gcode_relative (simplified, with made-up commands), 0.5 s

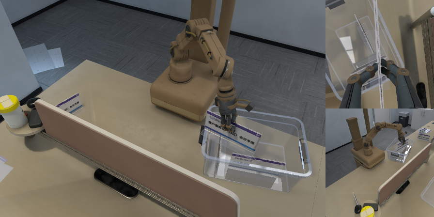R 332 338 261, 10 32 -94, 99 -12 6, 0, tips 0 -8 121, 10 5 122, -10 5 123. Camera 955 431 949, -61 -36 -71, -50 87 -1

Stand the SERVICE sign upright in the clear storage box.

G91 G1 X-93.2 Y69.6 Z-0.4 A0.3 B-0.3 C15.3 S0.0
